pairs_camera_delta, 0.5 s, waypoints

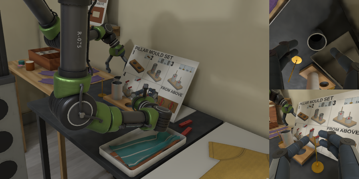R 49 12 1123, 14 -38 92, 99 9 -11, 20, tips 0 -19 145, 12 18 147, -12 18 146. L -103 -113 1514, -3 93 36, 100 3 1, 71, tips 0 45 145, 12 -43 147, -12 -43 146. Base. Camera 1394, 5 -92 -39

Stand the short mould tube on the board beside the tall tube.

R: position x=+0 y=+0 z=-1 rotation rx=+0.1 ry=+0.0 rz=-0.1 thumb thumb_x=+0 thumb_y=+0 thumb_z=+1 index index_x=+0 index_y=+0 index_z=+0 middle middle_x=+0 middle_y=+0 middle_z=+1 | L: position x=+9 y=+30 z=+13 rotation rx=+1.3 ry=+0.2 rz=+0.9 grip=+1 thumb thumb_x=+0 thumb_y=+0 thumb_z=+0 index index_x=+0 index_y=+0 index_z=+0 middle middle_x=+0 middle_y=+0 middle_z=+0
